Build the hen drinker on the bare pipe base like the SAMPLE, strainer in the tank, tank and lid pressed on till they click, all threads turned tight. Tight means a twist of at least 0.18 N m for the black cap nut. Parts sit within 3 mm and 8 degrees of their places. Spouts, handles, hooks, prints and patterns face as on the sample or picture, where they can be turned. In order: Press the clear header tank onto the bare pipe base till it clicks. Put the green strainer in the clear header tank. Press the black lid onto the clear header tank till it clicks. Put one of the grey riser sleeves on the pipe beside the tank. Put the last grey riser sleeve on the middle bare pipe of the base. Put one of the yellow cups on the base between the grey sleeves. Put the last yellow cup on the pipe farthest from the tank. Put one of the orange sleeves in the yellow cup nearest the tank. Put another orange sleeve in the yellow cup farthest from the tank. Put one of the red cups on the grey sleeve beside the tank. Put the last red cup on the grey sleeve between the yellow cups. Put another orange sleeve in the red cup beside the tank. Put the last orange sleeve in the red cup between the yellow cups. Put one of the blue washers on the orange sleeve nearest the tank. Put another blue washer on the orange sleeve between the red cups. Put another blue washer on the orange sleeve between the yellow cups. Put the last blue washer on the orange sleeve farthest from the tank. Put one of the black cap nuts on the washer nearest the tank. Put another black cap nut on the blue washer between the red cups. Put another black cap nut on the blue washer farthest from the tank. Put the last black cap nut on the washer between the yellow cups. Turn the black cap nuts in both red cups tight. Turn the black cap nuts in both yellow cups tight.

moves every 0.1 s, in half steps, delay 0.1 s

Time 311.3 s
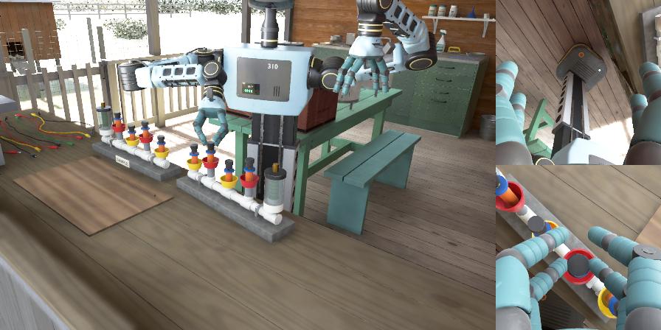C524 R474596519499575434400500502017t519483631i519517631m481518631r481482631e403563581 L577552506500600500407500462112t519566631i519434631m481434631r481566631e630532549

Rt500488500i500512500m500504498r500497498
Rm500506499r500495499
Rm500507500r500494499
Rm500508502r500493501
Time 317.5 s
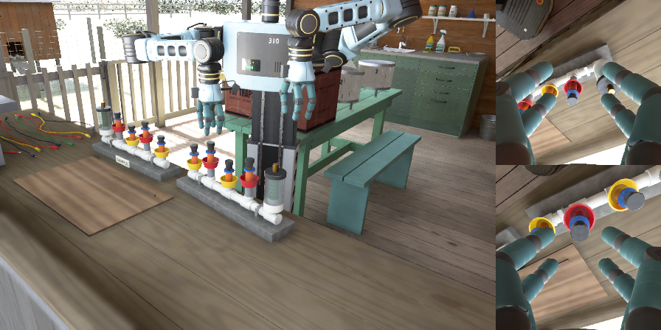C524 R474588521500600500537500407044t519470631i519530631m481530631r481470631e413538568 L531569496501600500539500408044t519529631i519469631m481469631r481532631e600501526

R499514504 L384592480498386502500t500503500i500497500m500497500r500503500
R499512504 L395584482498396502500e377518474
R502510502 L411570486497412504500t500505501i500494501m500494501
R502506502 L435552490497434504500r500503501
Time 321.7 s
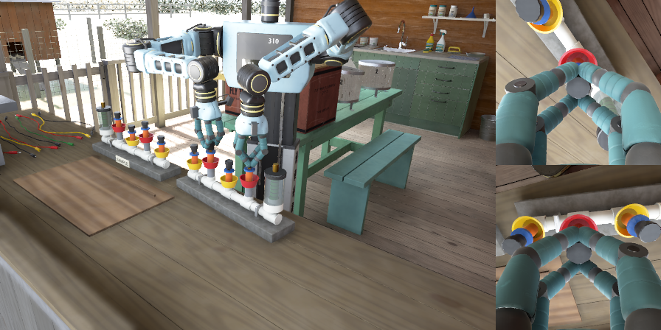C524 R474600521507600505558500419000t519496631i519506631m481506631r481496631e412544569 L503600490499600509599500511000t519506629i519494630m481494630r481505631e566511516

R500498502500654502500t499529479i500458462m500459464r500541463 L500498500500656500500t500482489i500529480m500529479r500470478
R500498502500662500500t499530478i500457460m500458462r500542461 L500498500500662500500t500479487i500532476m500532475r500467474
R502498502498664500500r500542460 L500498502500664500500t500477485i500536471m500536471r500464469
R502498502498666500500 L500498502500664500500t499475482i500538466m500538466r500461464
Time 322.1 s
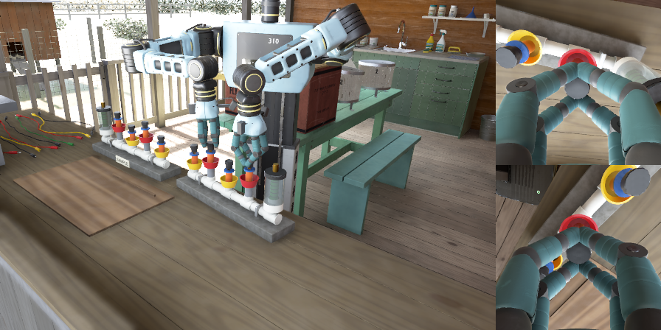C524 R474600521508600499485500401000t519496630i519505631m481505630r481496631e411545571 L503600490505600507578500437000t519504629i519495630m481495630r481504630e565515515

R502500502500666500500 L500498502500664500500t499474481i500540464m500540464r500460462e502506498
R502500502500664500500 L502498502498664500500
R502498502500664502500 L502498502498664500500
R502498502500664502500 L502498502500664500500
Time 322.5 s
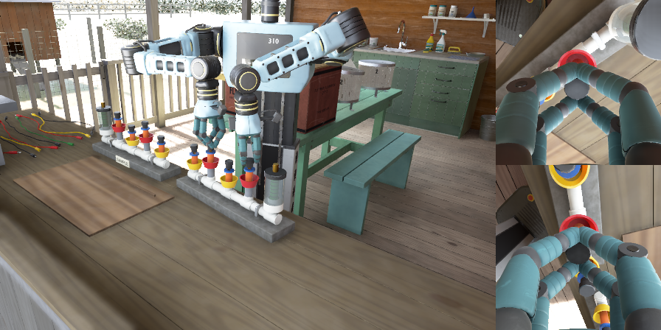C524 R474600521505600493413500451000t519496630i519505631m481505630r481496631e410547571 L503600490508600500500500400000t519504628i519495630m481495630r481504630e566517514

R502498500500666502500e518504481 L504498503500666500500
R502500500500666502500 L504498503500666500500
R502498500500666502500 L504498503500664500500
R502500500500664502500 L504498501500664500500e531510496
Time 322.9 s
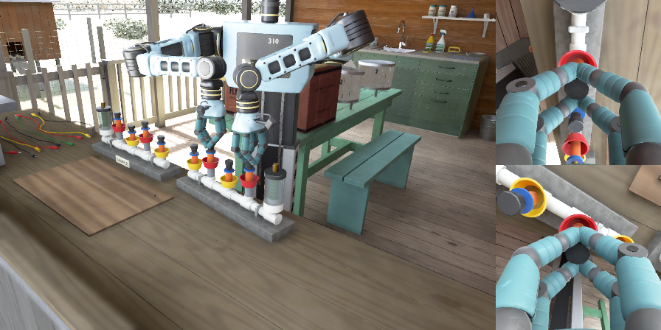C524 R474600521497600492407500537000t519496630i519505631m481505630r481496631e413548569 L503600490505600494422500438000t518504628i519495630m481495630r481504630e569518514

R502500500500664502500 L506498501500664500500
R500500500500664502500 L504498499500664502500m500539464
R500498500500666502500 L504498499500664502500
R500498500500666502500e514510491 L504498499500664502500
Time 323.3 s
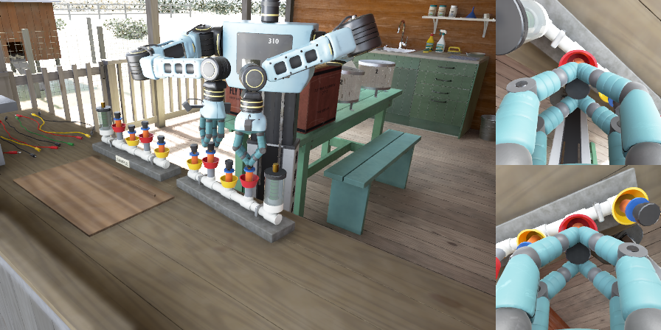C524 R474600521492600498482500598000t519496630i519505631m481505630r481496631e417551566 L503600490497600492406500533000t519504628i519495630m481495630r481504630e575521513

R500498500500666502500e508500493 L504498499498666502500
R500500500500664502500 L504498499498666500500
R500500500500664500500 L503498496500664500500
R498498500500664500500 L503498496500664500500e498518498
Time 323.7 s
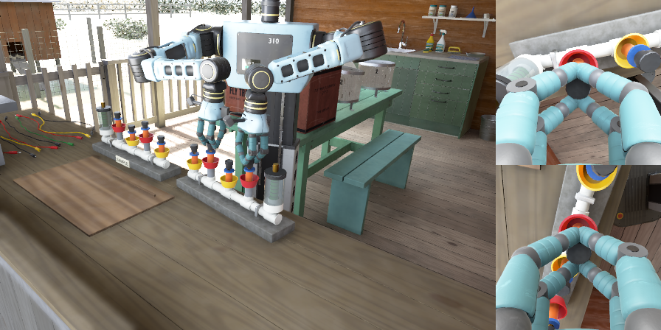C524 R474600521493600504557500582000t519496630i519505631m481505630r481496631e418551566 L503600490492600496457500590000t519504628i519495630m481495630r481504630e578524512

R498498502500664500500 L503498496500664500500
R498498502502664500500 L500498498500664502500
R500500502502658500500 L500498498500656500500
R500500502502616500500 L500498500502614500500
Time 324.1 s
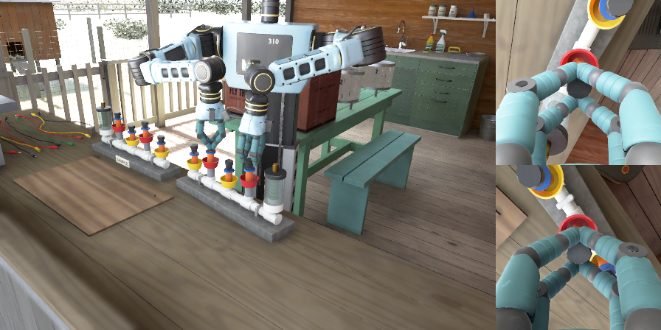C524 R474600521501600508600500496000t519496630i519505631m481505630r481496631e417555567 L503600490493600504553501585000t519504628i519495630m481495630r481504630e578528512

R500498502500568500500 L502500502500568500500
hold
hold
hold
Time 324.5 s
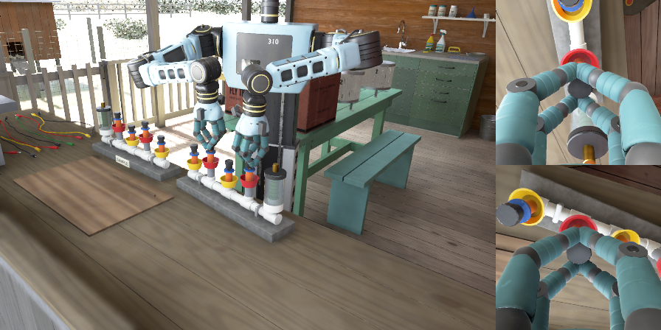C524 R474600521504600508590499457000t519496630i519505631m481505630r481496631e416556568 L503600490495600506582501557000t519504628i519495630m481495630r481504630e577529512

hold
R502498500500496500500t500529478m500459463r500541461 L504500501502496500500t500475482i500539465m500539465r500460463
R502498500500484500500t500521486i500466474m500468475r500532474 L504500501502484500500t500483489i500531477m500530477r500469476
R502498500500442500500t500502496i500490492m500490493r500509493 L506500501502442500500t500499498i500509494m500508494r500492493
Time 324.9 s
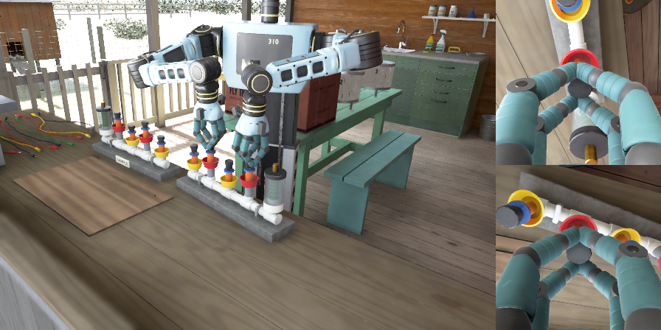C524 R474600521504600508590499457000t519496630i519505631m481505630r481496631e416556568 L503600490495600507582501557000t519504628i519495630m481495630r481504630e577529512

R502498500500398500500t500488501i500509499m500509500r500489500 L506498501500396500500t499512503i500491501m500490501r500511501e512484502
R502498500500362500500t500487501i500511500m500511501r500487500 L505498503500360500500t499512503i500488501m500489501r500513501
R504498503500344500500i500511501r500489501 L504498503500342500500
R504498503500338500500i500508501 L503500505502336500500t500506501i500492501
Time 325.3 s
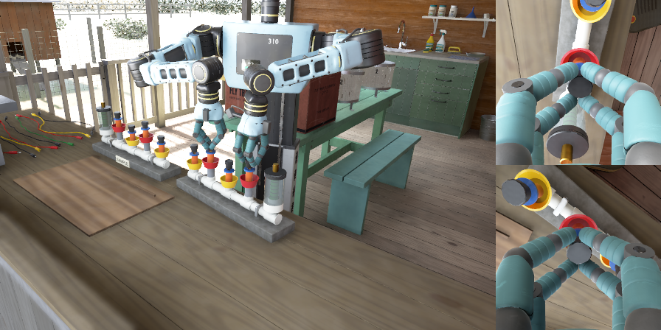C524 R474600521501600508600500498006t519488630i519511630m481510630r481490630e417554567 L503600490493600504551501586006t519512630i519490630m481489630r481510630e578527512

R503500505500336500500i500503500 L501498504500336500500t500502500i500497500e497478504
R501500504500336500500i500501500 L501498506500336500500i500499500
R501498504500336498500m500501500 L499498506500336500500
R501498504500336498500 L499498506500334502500e477476503
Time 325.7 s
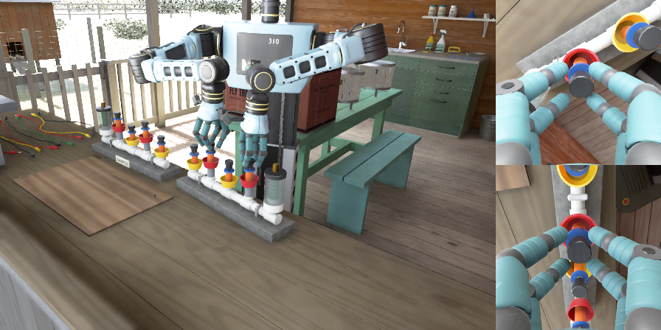C524 R474600521493600505564500576018t519483631i519517631m481516631r481484631e418551565 L504600490492600497466500594018t518517631i519483631m481483631r481517631e579524512

R499498504500336498500 L499498504500334502500
R501500504500334500500 L499498504500334500500
R499498504498334500500e481478512 L497500504500336500500
R499498504498334500500 L498500502500336500500
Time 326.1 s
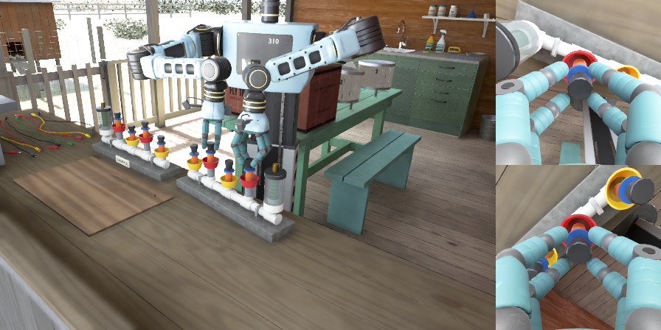C524 R474600521492600499480500598018t519483631i519517631m481517631r481483631e416549566 L503600490497600492405500531018t518517631i519483631m481483631r481517631e575520513

R499498504500336498500 L498500502500336500500e462488504
R499500504500336500500 L500498502500334500500
R499500504500336500500 L500498500500334500500
R500498502500336500500 L500498502500334500500
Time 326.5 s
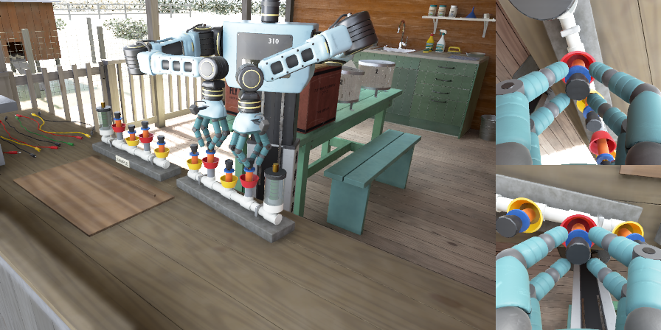C524 R474600521497600492406500535018t519483631i519517631m481517631r481483631e412545569 L503600490505600494423500436018t518517631i519483631m481483631r481517631e569518514

R500498502500336498500 L500498500500336498500
R500498502500334498500 L502498500500336498500e476492505
R498500502500334498500 L502498500500336500500
R500498500498334498500 L502498500500336500500
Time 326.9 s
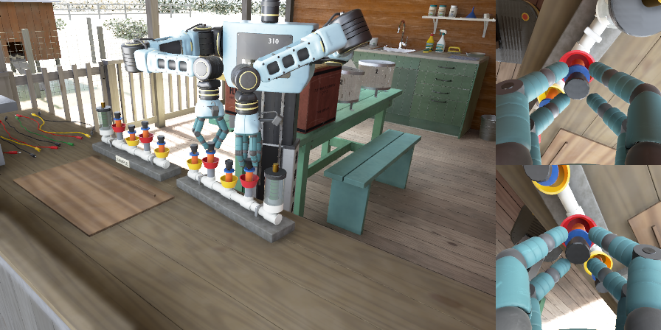C524 R474600521503600492409500459018t519483631i519517631m481517631r481483631e410544571 L503600490508600500491500400018t518517631i519483631m481483631r481517631e566517514

R500498500500336498500 L502498500500336500500
R500498500500336498500 L504500501500336500500
R502498500500336500500 L502498500500336500500
R502500500498336498500e513492484 L504498501500334500500
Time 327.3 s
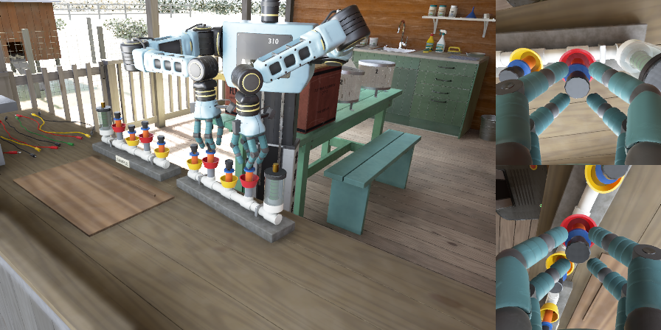C524 R474600521508600498475500403018t519483631i519517631m481517631r481483631e410544571 L503600490506600506572500431018t518517631i519483631m481483631r481517631e565515515

R502498500498342498500 L504498501500342500500
R502498500500384498500 L504498503502384500500
R502500502500432500500
R502500502
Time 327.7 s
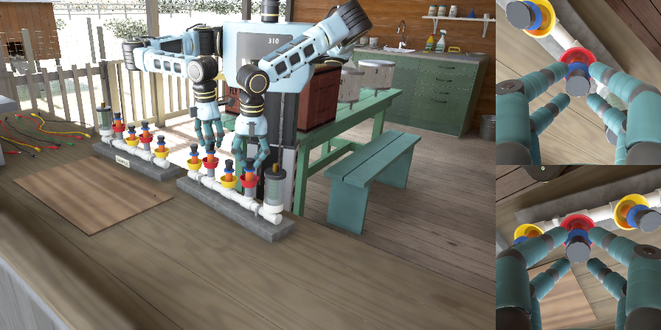C524 R474600521507600505555500417018t519483631i519517631m481517631r481483631e412542569 L503600490499600508600500508018t518517631i519483631m481483631r481517631e566512516

L502500502500492500500
hold
hold
hold
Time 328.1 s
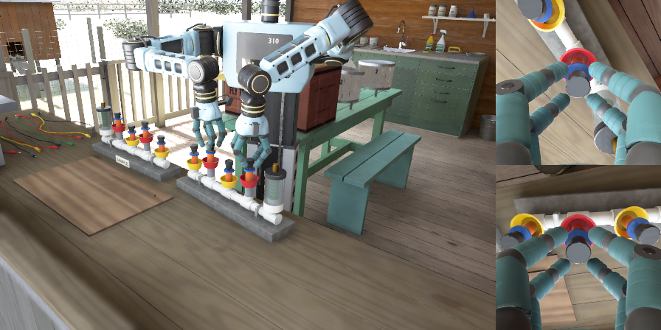C524 R474600521507600505566500425018t519483631i519517631m481517631r481483631e412542568 L503600490498600509598500519018t518517631i519483631m481483631r481517631e566511516

R502498502500502500500t500504500i500496500m500495500r500505500 Lt500495500i500504500m500505500r500495500
R502498502500504500500 L502498500500502500500
Rt500504500i500495500m500495500r500505500 L500498500500504500500t500495500i500504500r500495500
R502500502500504500500t500504500i500495500m500495500r500505500 Lt500495500i500504500m500505500r500495500
R502500502500504500500t500504500i500495500m500495500r500505500 L502498502500504500500t500495500i500504500m500505500r500495500
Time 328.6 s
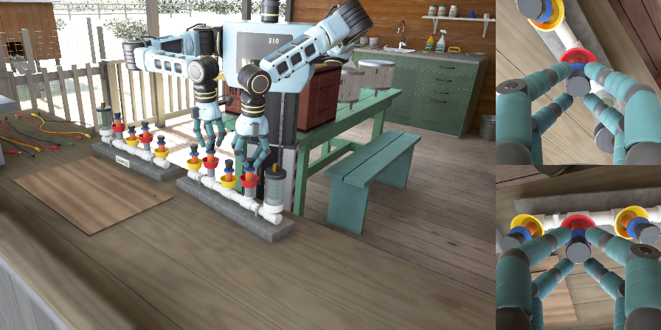C524 R474600521507600505564500424011t519486631i519514631m481513631r481488631e412542568 L503600490498600509598500518010t518513631i519486631m481487631r481513631e566512516

R502500502500506500500t500504500i500495500m500495500r500505500 L502498502500504500500t500500499i500504500r500495500
Rt500505500i500495500m500495500r500505500 L502500502500506500500t500501499i500504500m500505500r500495500
R500498502500506500500t500505500i500495500m500495500r500504500 Li500499500m500505500r500495500
R500498502500506500500t500505500i500496500 L502500502500506500500t500489496i500514493m500513493r500487493
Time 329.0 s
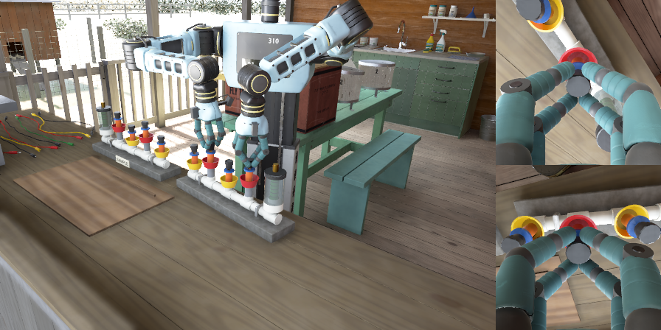C524 R474600521507600505562500422000t519492631i519508631m481507632r481493631e412542569 L503600490499600509599500516006t519512631i519489631m481493631r481507631e566512516

R502498502500514500500t500505497i500491496m500489495r500510495 L502498502500516500500t500483493i500523488m500521487r500478487
R502500502500554502500t499516491i500474485m500473484r500526484 L502498502498556500500t500484493i500522488m500521487r500479486
R500500502500602502500t499523485i500464474m500463473r500536474 L500498500498602500500t500485492i500523486m500525484r500475483
R500500502500638502500i500466475m500465474 L500498500500638500500t500482490i500527482m500529480r500471479
